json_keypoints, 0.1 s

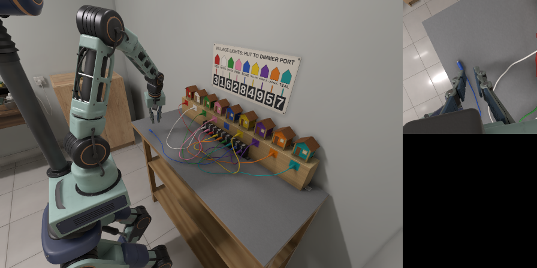R 384 327 94, 5 33 -94, 99 -15 0, 21. Base. Camera 51 -600 598, 49 69 -53, 82 -57 2
{"arm": {"points": [377.5, 287.6, 207.5, 363.7, 330.2, 94.3, 404.1, 324.1, 94.4]}, "base": [0.0, 0.0, 0.000]}

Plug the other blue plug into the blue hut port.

{"arm": {"points": [367.1, 313.4, 190.3, 346.6, 354.1, 77.4, 387.5, 353.7, 77.2]}, "base": [-0.1, 0.0, 0.000]}
